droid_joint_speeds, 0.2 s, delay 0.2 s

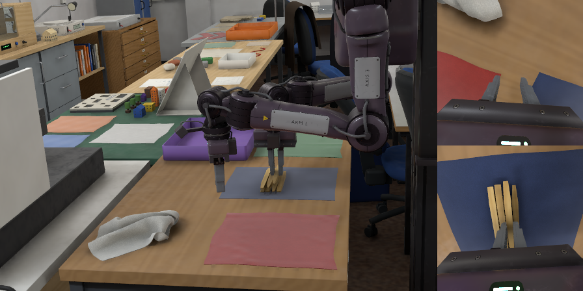R joints -9 11 -45 110 14 -97 122, 302 -22 35, 0 0 -100, -100 0 0, 11. L joints -5 -3 -2 108 -16 -103 32, 418 179 71, 1 0 -100, 26 -97 1, 40. Torso joints 838. Base. Camera 94 1630 618, 21 -93 -29, -98 -20 -7

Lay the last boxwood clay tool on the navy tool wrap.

[-0.01, 0.00, 0.01, 0.00, 0.00, 0.00, -0.01, 0.80, 0.00, 0.00, 0.00, 0.00, 0.00, 0.00, 0.00, 0.64, 0.000, 0.000, 0.000, 0.00]
